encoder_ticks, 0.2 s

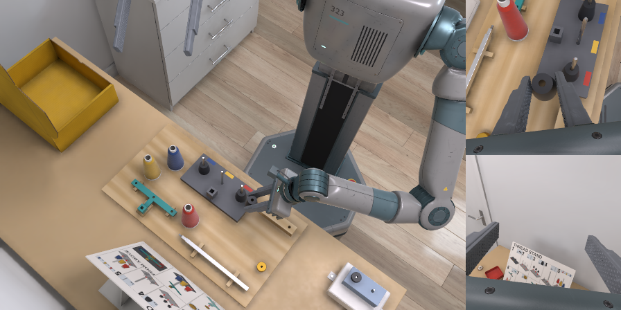R joints 65 66 -7 140 -103 84 49, 518 -310 721, 89 36 -29, 33 -93 -13, 128. L joints 34 21 -60 113 -135 75 -7, 487 -75 140, 14 -55 -82, -97 -24 0, 35. Torso joints 883. Camera 969 92 1403, -42 -20 -89, -48 88 2
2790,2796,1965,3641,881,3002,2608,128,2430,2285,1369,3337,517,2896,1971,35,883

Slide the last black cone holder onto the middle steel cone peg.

2789,2796,1966,3641,882,3001,2608,128,2462,2215,1331,3318,534,2925,1951,25,883
